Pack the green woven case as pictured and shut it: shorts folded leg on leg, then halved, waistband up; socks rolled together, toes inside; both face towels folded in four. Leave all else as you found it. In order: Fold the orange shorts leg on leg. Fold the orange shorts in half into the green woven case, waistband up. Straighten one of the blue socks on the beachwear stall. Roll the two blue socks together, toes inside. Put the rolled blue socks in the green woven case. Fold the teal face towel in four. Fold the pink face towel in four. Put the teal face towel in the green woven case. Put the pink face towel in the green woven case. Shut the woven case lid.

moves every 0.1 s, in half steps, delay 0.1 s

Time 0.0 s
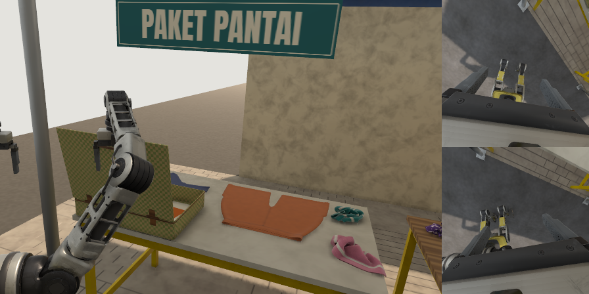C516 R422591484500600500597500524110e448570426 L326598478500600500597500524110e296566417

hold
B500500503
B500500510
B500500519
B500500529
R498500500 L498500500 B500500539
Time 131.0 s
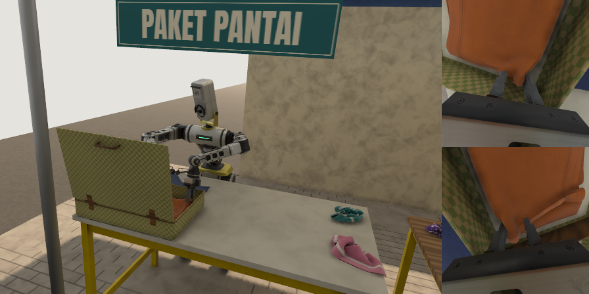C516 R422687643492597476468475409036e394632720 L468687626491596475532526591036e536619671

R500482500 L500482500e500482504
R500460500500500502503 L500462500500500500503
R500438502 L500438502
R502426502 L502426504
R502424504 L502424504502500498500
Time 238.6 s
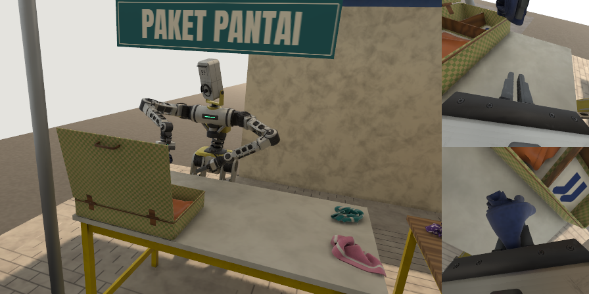C516 R422659694496598482415487448017e383584759 L472672698411546499505511599009e584612703

R472488491492536494500
R472488489492536494500
R472490489492536494500
R472490489492538494500
R473490487492538494500
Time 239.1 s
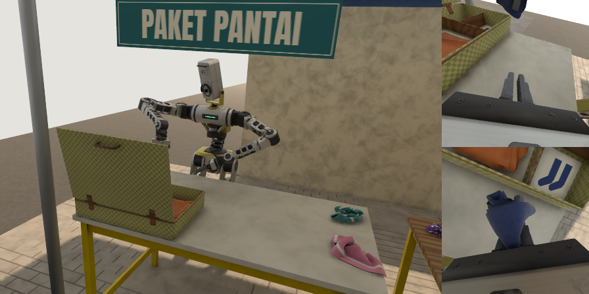C516 R415656692495597476403490479017e380584763 L472672698411546499505511599009e584612703

R475490487492536492500e496494510
R475492487492536492500
R474494489492534494500
R484496493496522496500
R494498498
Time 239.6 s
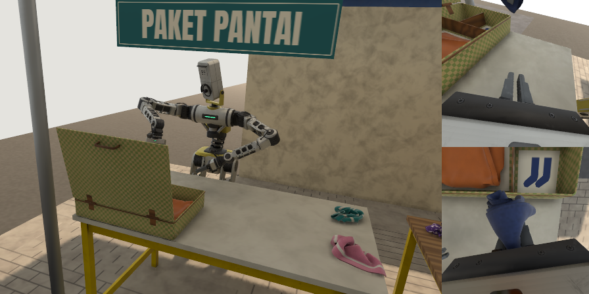C516 R408654689493596472401496511017e379583766 L472672698411546499505511599009e584612703

hold
hold
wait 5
R490498494496516498500
R481496487492532494500
R475496487492538494500
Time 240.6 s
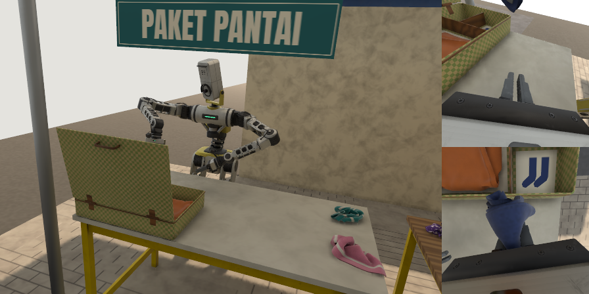C516 R407654688493595471401497516017e379584766 L472672698411546499505511599009e584612703

R477496487492536494500
R479496487492536492500
R481498487492536492500e502496498
R481500487492536490500
R483498487491534488500
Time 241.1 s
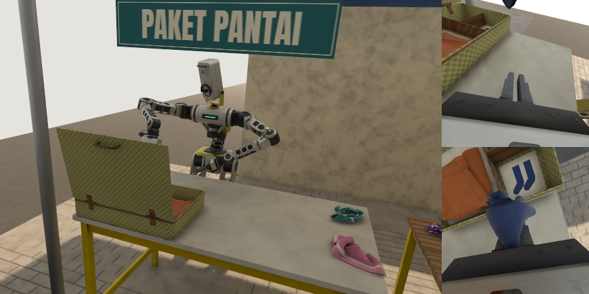C516 R401653684489594468412506547017e378584766 L472672698411546499505511599009e584612703

R483498487491534488500
R483500485491534488500
R485500485491534486500
R483500487491534486500
R483498487491534486500
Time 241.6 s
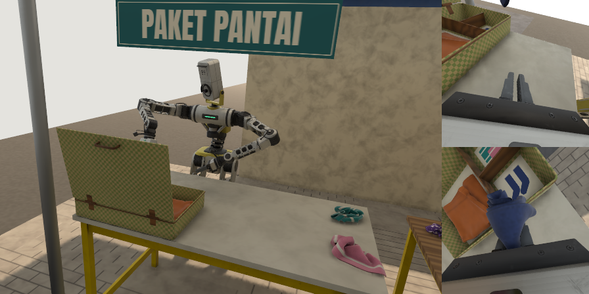C516 R396653681489592463432520571017e378586767 L472672698411546499505511599009e584612703

R485500487491534486500
R485500485491534488500e502498496
R485500485491534488500
R487498485491534486500
R485500487491534486500
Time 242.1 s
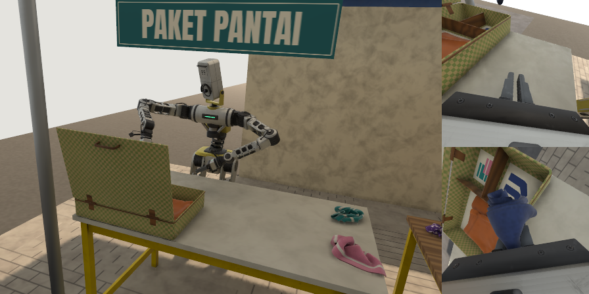C516 R392653677488590459460534585017e377587767 L472672698411546499505511599009e584612703

R485500487491534486500
R485500485491534486500
R487500485491534488500
R489500485491534488500
R489498485491534486500
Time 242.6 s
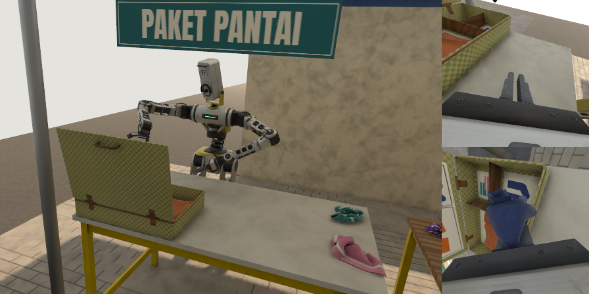C516 R388653673487589455493544590017e377589766 L472672698411546499505511599009e584612703

R489500485491534486500e507498488
R489500485493530488500
R491498488494524490500
R494500492494520492500
R496502494496514496500
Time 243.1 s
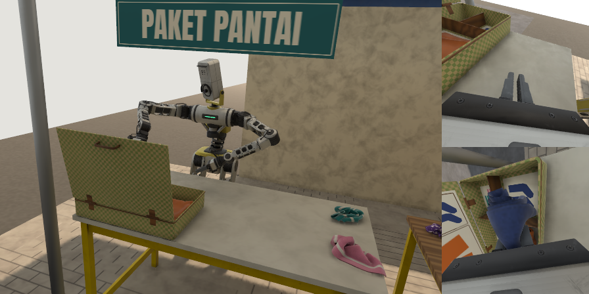C516 R385653669484587453522549584017e379589764 L472672698411546499505511599009e584612703

R498500498498508498500
hold
hold
R500500500
hold
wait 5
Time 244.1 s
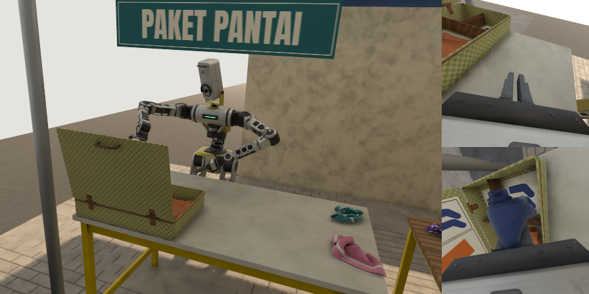C516 R385653669483587453529550582017e379589763 L472672698411546499505511599009e584612703

L500498500502498502500
L498496500506498502500
L494492502508498502500
L490486502512496505500
L488480501518494507500
L484474501524492509500
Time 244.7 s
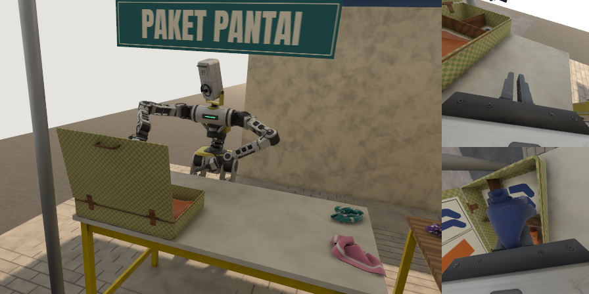C516 R385653669483587453529550582017e379589763 L471670698410544500503505600009e584612703

L480470501528492509500
L478466501532490511500
L478458499535490514500
L476452501541488514500
L472446499545488516500
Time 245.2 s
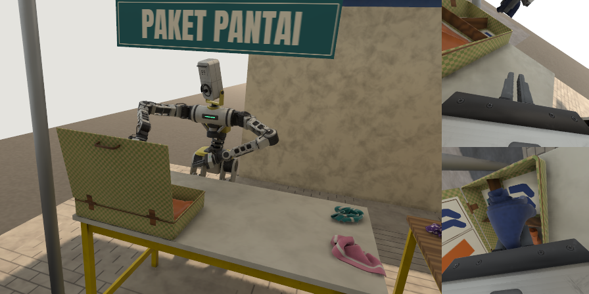C516 R385653669483587453529550582017e379589763 L465661698406534503495478597009e582611702

L470440497549488518500e488490491
L470434493553488520500e484486489
L470430491557488523500e488490491
L471424487561488523500e484490491
L471418483565488525500e486490491
